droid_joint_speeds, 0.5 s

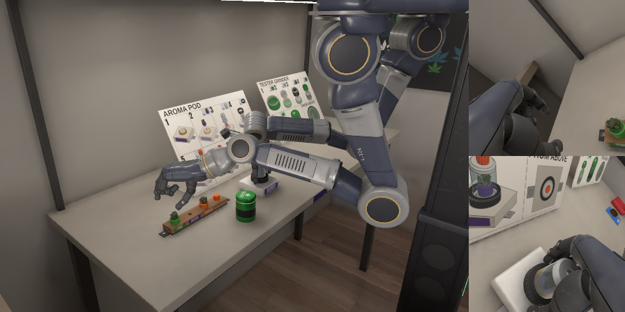R joints -49 27 11 68 -41 -103 100, 444 -27 48, 0 0 -100, 41 -91 0, 66, tips 15 6 124, 21 87 126, 4 87 125, -12 87 122, -27 89 109. L joints 34 -17 -14 116 155 42 -161, 420 363 131, 29 28 -91, -78 -49 -40, 25, tips 15 -19 124, 15 -75 126, 6 -44 74, -10 -40 66, -21 -39 60. Torso joints 750. Base. Camera -186 794 550, 62 -69 -39, -75 -67 -1

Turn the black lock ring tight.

[0.29, -0.67, -0.14, 0.79, 0.56, 1.08, -1.91, 0.32, 0.000, 0.000, 0.000, 0.000, 0.000, 0.000, 0.000, 0.000, 0.000, 0.000, 0.000, 0.000, 0.000, 0.000, 0.000, 0.00, 0.00, 0.00, 0.00, 0.00, 0.00, 0.00, 0.74, 0.000, 0.000, 0.000, 0.000, 0.000, 0.000, 0.000, 0.000, 0.000, 0.000, 0.000, 0.000, 0.000, 0.000, 0.000, 0.000, 0.000, 0.000, 0.000]
